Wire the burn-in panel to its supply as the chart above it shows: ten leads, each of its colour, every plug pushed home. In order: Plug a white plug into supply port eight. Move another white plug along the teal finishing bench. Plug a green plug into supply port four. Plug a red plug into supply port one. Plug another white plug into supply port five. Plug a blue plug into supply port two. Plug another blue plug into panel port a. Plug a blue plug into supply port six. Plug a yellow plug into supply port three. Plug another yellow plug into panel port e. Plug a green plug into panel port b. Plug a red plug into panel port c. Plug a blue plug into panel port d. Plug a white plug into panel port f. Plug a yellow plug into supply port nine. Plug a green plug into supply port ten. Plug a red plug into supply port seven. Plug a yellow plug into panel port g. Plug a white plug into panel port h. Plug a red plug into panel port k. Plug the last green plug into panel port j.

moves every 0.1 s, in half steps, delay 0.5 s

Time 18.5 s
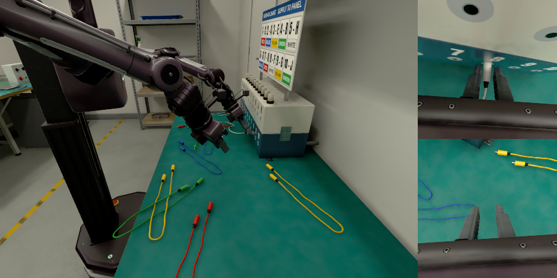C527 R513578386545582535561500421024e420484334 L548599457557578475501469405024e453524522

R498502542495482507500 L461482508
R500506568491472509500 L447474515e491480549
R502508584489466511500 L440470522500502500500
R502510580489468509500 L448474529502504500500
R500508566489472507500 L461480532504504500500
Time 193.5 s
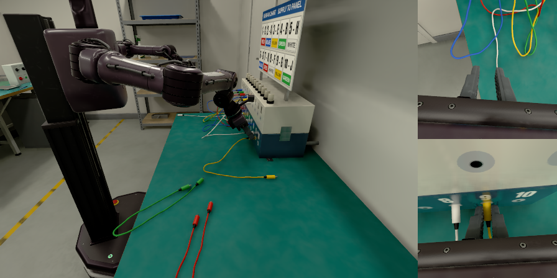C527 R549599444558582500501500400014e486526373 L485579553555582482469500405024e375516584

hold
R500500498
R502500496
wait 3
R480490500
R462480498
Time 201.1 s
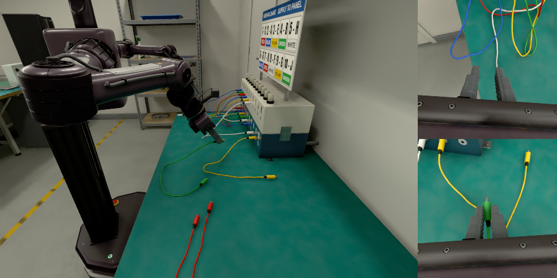C527 R515584412556582511521499402011e454512337 L485579553554582482469500405024e375515584

R548522518e525520536
R547520506502502500500
R544518500
R538516500500500500500
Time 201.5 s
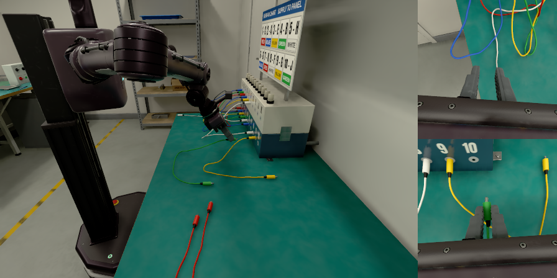C527 R526591426557582504507500400011e474506354 L485579553555582482469500405024e375515584

R522510500
hold
hold
hold
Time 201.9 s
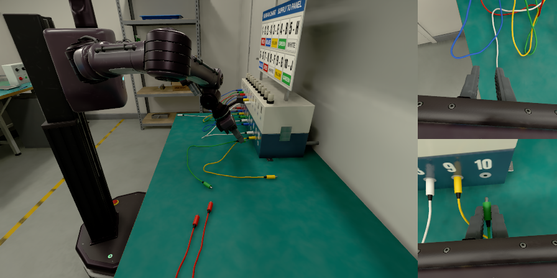C527 R539597431557582501501500400011e482509364 L485579553555582482469500405024e375515584

hold
R506498497
R512498497
R514498499
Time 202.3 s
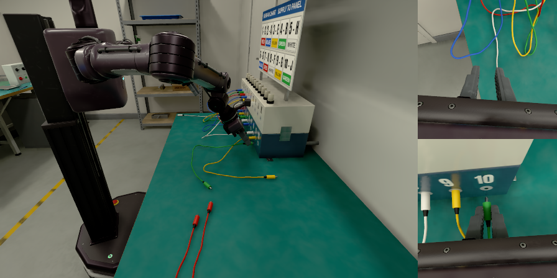C527 R543599432557582500501500400011e483510365 L485579553555582482469500405024e375515584

R514498499
R514498499
R514498499
R516496498
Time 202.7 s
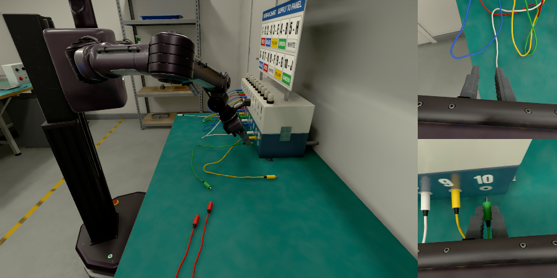C527 R543599431557582500501500400011e483510365 L485579553555582482469500405024e375515584

R518496498
R520496498
R522496498
hold
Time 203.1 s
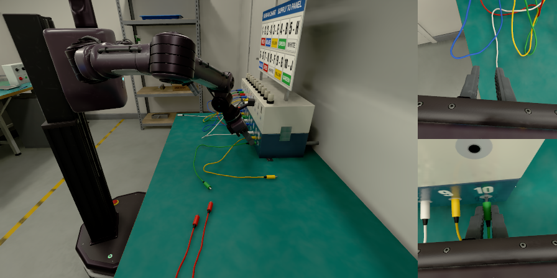C527 R547599432557582501501500400011e483510366 L485579553555582482469500405024e375515584

R512496497
R504496498
R496498496
R494498497
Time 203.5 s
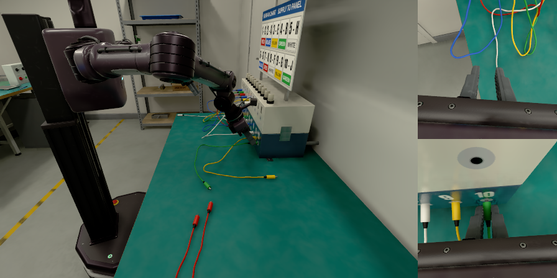C527 R548599432556583500502499400011e484510367 L484579553555582482469500405024e375515584

hold
hold
R494498499500500500513
hold
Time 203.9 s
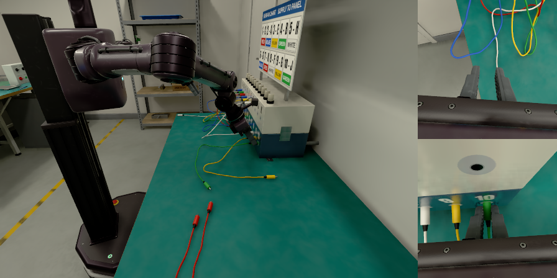C527 R549599432556583500501499400011e484510367 L485579553555582482469500405024e375515584

hold
hold
hold
hold
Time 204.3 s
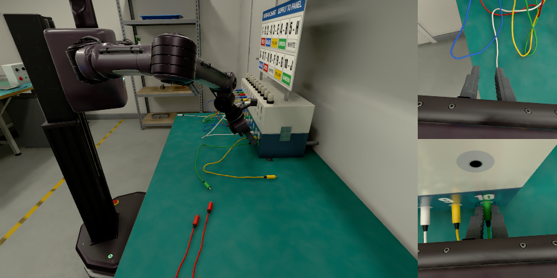C527 R549599432557582501501500400011e483511366 L485579553555582482469500405024e375515584

hold
hold
R498498498
hold
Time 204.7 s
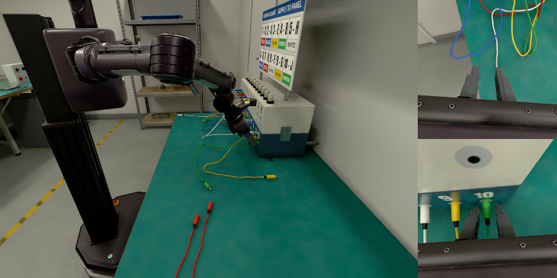C527 R548599431557582501501500400024e483511366 L485579553555582482469500405024e375515584

hold
R482490500
R464480497e493488491
R447472491500498498500e486484479
R436470480500494500500
R436474458500482500500
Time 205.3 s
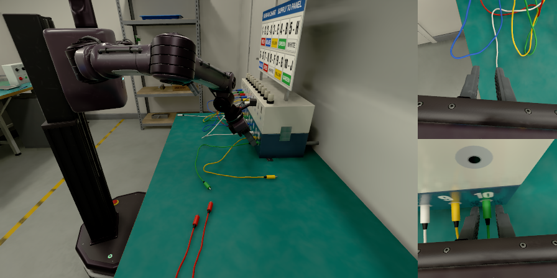C527 R548599431557582501501500400024e483511366 L485579553555582482469500405024e375515584

R442480437500472500500
R446488419500466502500
R451494408500460502500
R453496402500456500500
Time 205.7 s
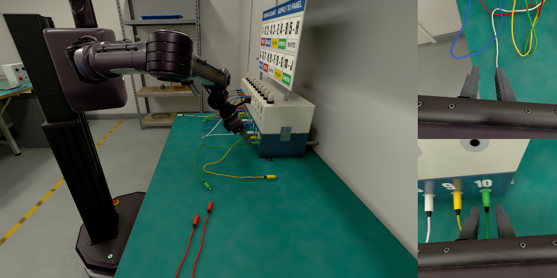C527 R539594430558582501503500400024e479508360 L485579553555582482469500405024e375515584

R452498400500454500500
R450500400500454500500
R450502398500456500500e376532488
R452504398498456500500e407522499
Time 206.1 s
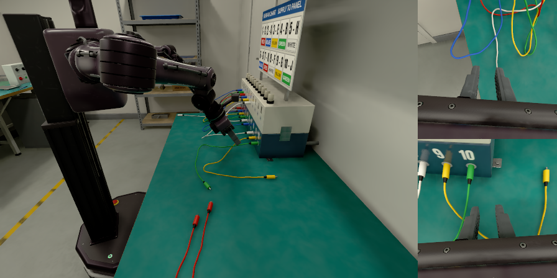C527 R528591418556582512521500402024e462512343 L485579553555582482469500405024e375515584

R452506400498454500500e434506502
R450510400500454502500e458490502
R450510400500456502500e482486500
R452510400498456500500
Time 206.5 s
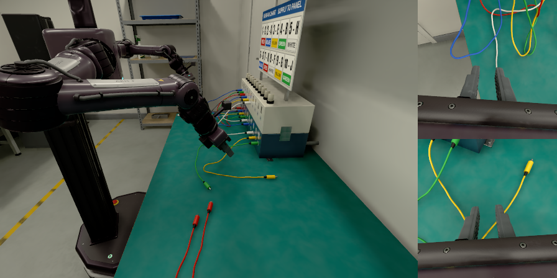C527 R518590397549582530552500415024e427521329 L485579553555582482469500405024e375515584

R453512402498456500500
R455514410498458500500
R460516421500462500500
R473522446500474500500
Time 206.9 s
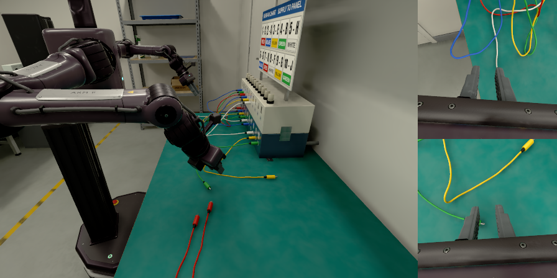C527 R506592371534582546580500441024e409522329 L485579553555582482469500405024e375515584

R483528469498486500500
R491520487
R496506498498498500500
hold
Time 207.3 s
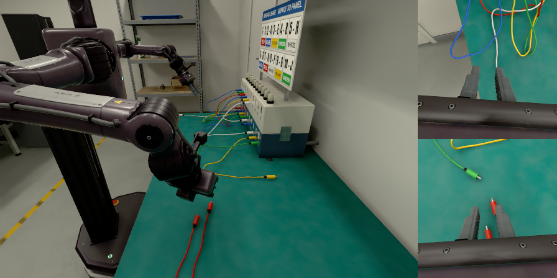C527 R497594353520583553594500466024e412517328 L485579553555582482469500405024e375515584

hold
hold
hold
hold
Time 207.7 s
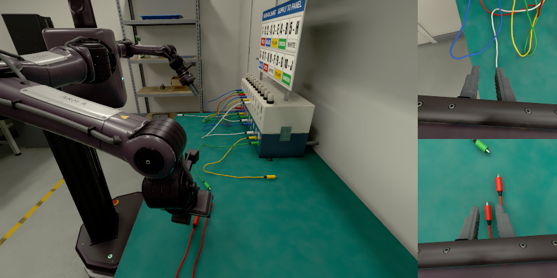C527 R493600344512583555598500478024e417514328 L485579553555582482469500405024e375515584

R498498502
hold
R498498502
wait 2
R498510502
R498524502500498500500
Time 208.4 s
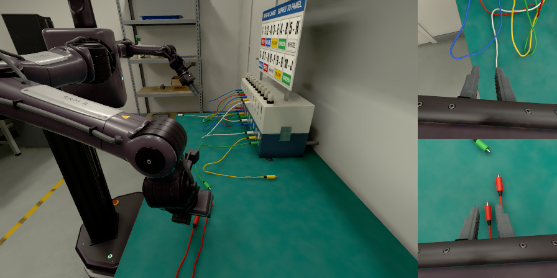C527 R493600344512583555598500479024e417514328 L485579553555582482469500405024e375515584

R498530500
R498530500e510510503
R496528500
R498522500
R498512500
hold
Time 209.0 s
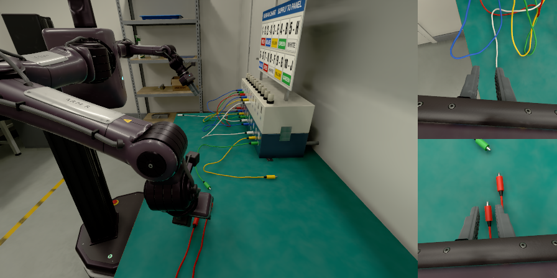C527 R493603345512583555598500480024e419515328 L485579553555582482469500405024e375515584

hold
R498498500500500500476
hold
hold
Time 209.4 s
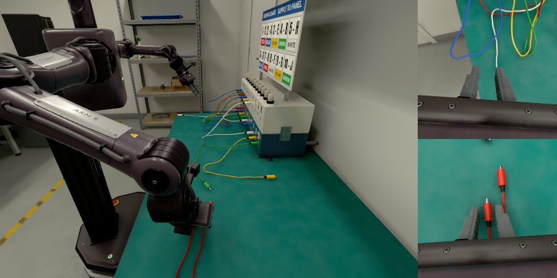C527 R493609345512583555598500480024e420516328 L485579553555582482469500405024e375515584

hold
hold
hold
hold
hold
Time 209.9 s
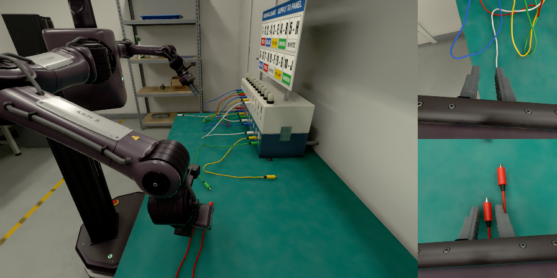C527 R493609345511583555598500480024e421516328 L485579553555582482469500405024e375515584

R498478502
R501456506
R504442520500506502500
R512434537503512506500
R521432556503518508500
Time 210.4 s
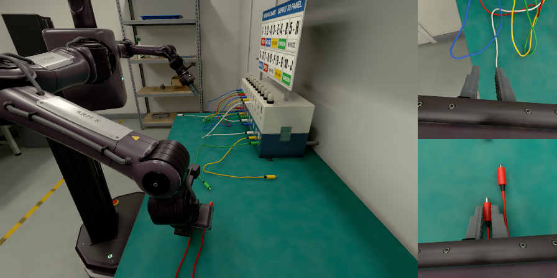C527 R493609345511583555598500480011e421516328 L485579553555582482469500405024e375515584

R527432574503524510500
R530432586505528512500
R531438590507530511500
R531454596507532511500
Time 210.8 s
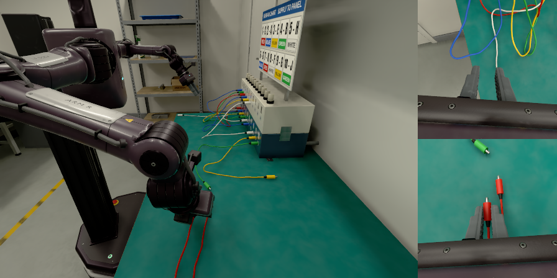C527 R494598349513583555597502475011e416515328 L485579553555582482469500405024e375515584

R532470601507532513500
R530486608509532511500
R528498608511534511500
R526506608511534511500
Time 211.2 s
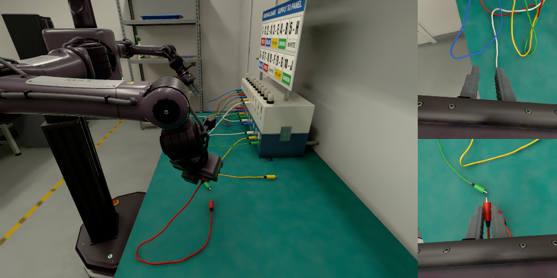C527 R501584366517582554589511456011e415517328 L485579553555582482469500405024e375515584

R528508608511534509500
R528508608513534509500
R528510608513534509500
R528514608513534507500
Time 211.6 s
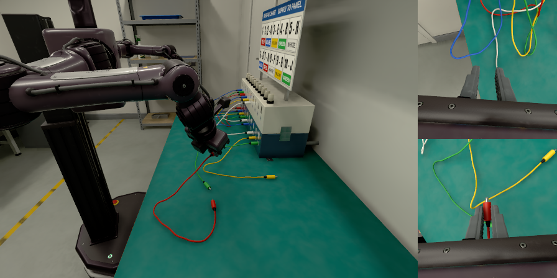C527 R508580390523581554574522436011e422519328 L485579553555582482469500405024e375515584

R528516608513534505500
R528516606513534505500
R526518606515534505500
R526520606515534505500e605492564
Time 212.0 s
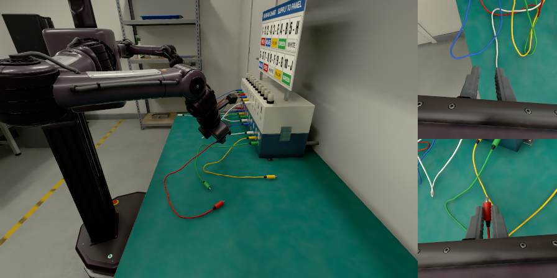C527 R514582411529579554556532424011e431518329 L485579553555582482469500405024e375515584

R528522606514534503500e604494577
R530522604514532501500e597500587
R529524596512530503500e585510592
R533524575510524501500
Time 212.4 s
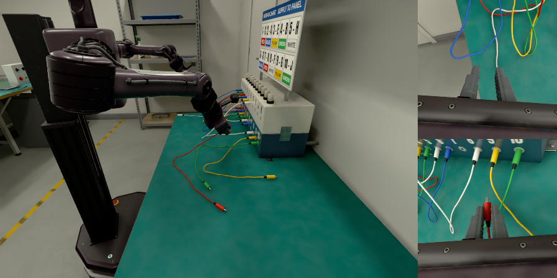C527 R521586438541575553531543415011e456515338 L485579553555582482469500405024e375515584

R535522555508518499500
R541522530506512499500
R547522512
R544522502
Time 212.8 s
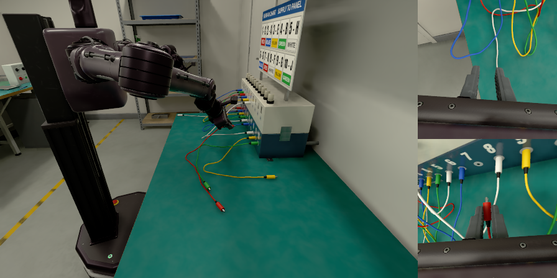C527 R528591461551571549509552415011e477515356 L485579553555582482469500405024e375515584

R538516498e510504521
R522508498
hold
hold
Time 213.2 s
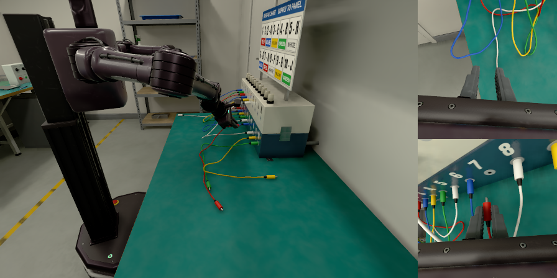C527 R536596469555569547501556417011e483518365 L485579553555582482469500405024e375515584

hold
hold
hold
R500500496
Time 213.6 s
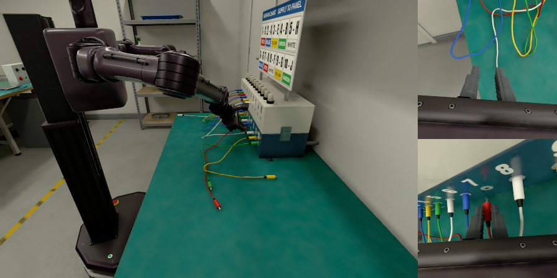C527 R543599470555569547501556417011e485519369 L485579553555582482469500405024e375515584

hold
R498500496
hold
hold
hold
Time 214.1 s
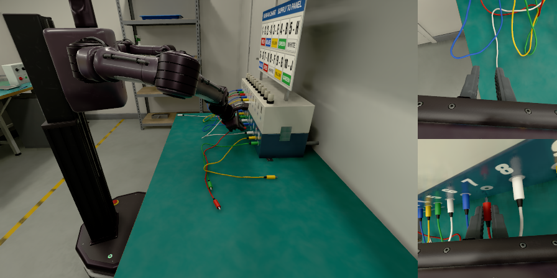C527 R543599469555569547501556417011e485519369 L485579553555582482469500405024e375515584

R506496499
R512496499
R514496499
R514498499
R516498498
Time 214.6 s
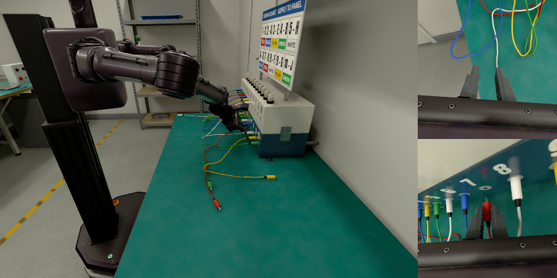C527 R542599469555569547501556417011e484519369 L485579553555582482469500405024e375515584

R516498498
R518496498
R520496500
R522496500
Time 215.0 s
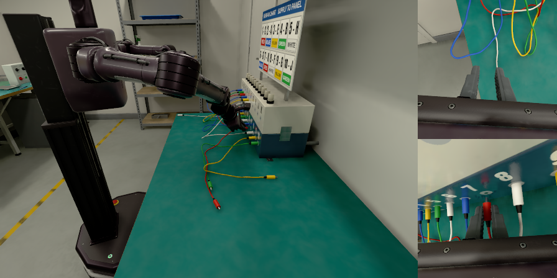C527 R545599469555569547501556417011e485519369 L485579553555582482469500405024e375515584

R522496500
R522496500
R512496499
R504496500
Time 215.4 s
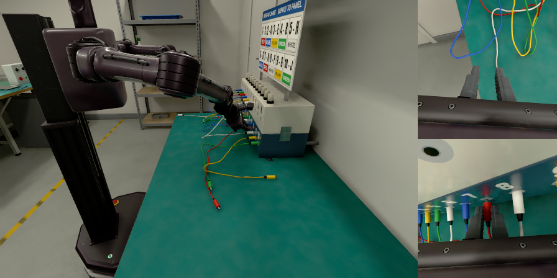C527 R547599469554570547501556417011e485520370 L485579553555582482469500405024e375515584

R496498498
hold
hold
R496498498
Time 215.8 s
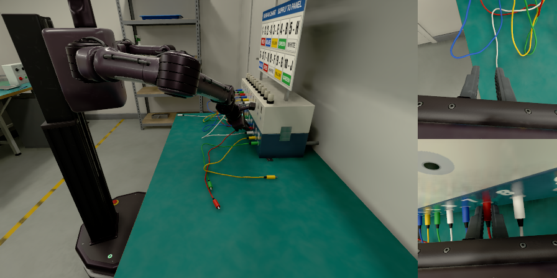C527 R549599469554570547501555417011e485520371 L485579553555582482469500405024e375515584

hold
R496498498500500500513
hold
hold
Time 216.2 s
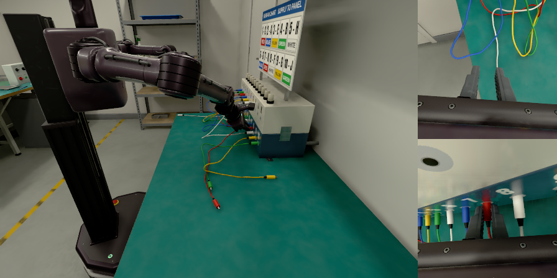C527 R549599469555569547501556417011e485520370 L485579553554582482469500405024e375515584

hold
hold
hold
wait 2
R482490496e500488496
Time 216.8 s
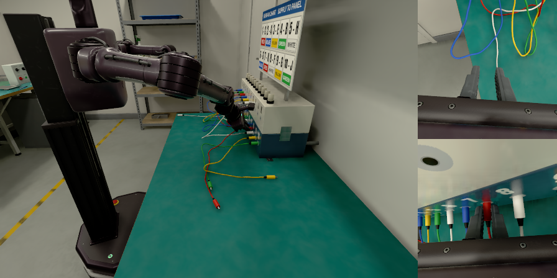C527 R549599469556569547501556417011e485520370 L485579553555582482469500405024e375515584

R463482487
R449476475
R444474463496502498500
R455478444492502499500
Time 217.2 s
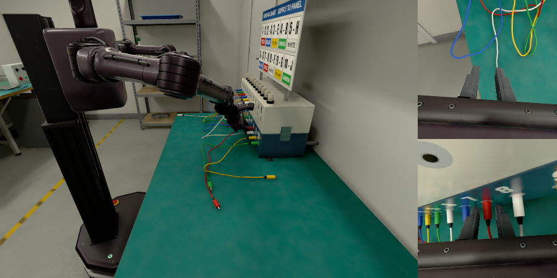C527 R548599469555569547501556417024e485520370 L485579553555582482469500405024e375515584

R469486427490500501500
R483492407486500501500e457484446
R492494394482500500500e453482446
R495496388480502498500
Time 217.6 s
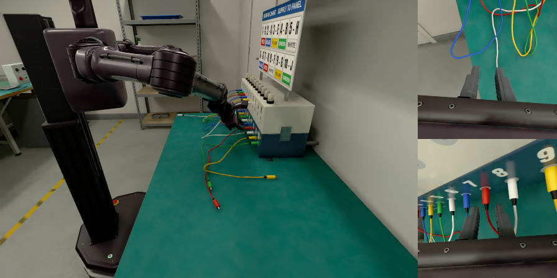C527 R538594464556569546501555416024e481517363 L485579553555582482469500405024e375515584

R495498388480502500500
R497498388480502500500
R497498388480500500500
R495500388480500500500
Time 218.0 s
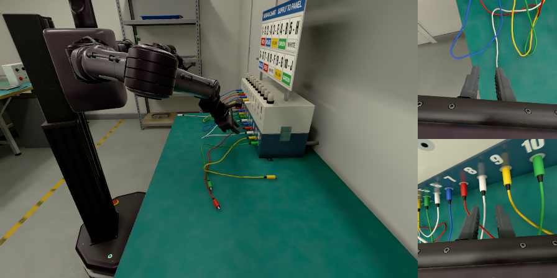C527 R534592448556573539501547412024e474515353 L485579553555582482469500405024e375515584

R496500390480502500500
R498502390480502500500
R508502395480502500500
R539506420480502500500
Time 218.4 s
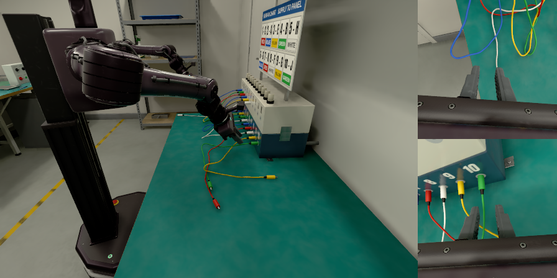C527 R533591423557577528500534406024e461514341 L485579553555582482469500405024e375515584

R572510449478502500500
R590514477480502500500
R588518496482502500500e589488552
R558524501488500499500e564492540
